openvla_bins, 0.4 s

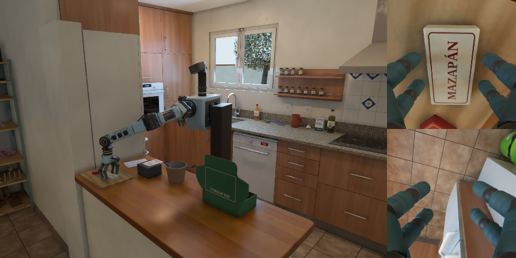R -90 -43 2311, 1 97 25, -51 22 -83, 46, tips 18 -31 131, 19 31 131, -19 31 131, -19 -31 131. L -526 284 1633, 1 97 23, -46 21 -86, 67, tips 19 42 131, 19 -42 131, -19 -42 131, -19 42 131. Base. Camera 1627, -1 -97 -23

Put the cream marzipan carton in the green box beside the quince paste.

128 128 128 128 128 128 105 128 128 128 128 128 128 128 128 128 128 128 128 128 129 128 128 128 128 151 128 126 128 128 130 128 128 130 128 128 126 128 128 128 128
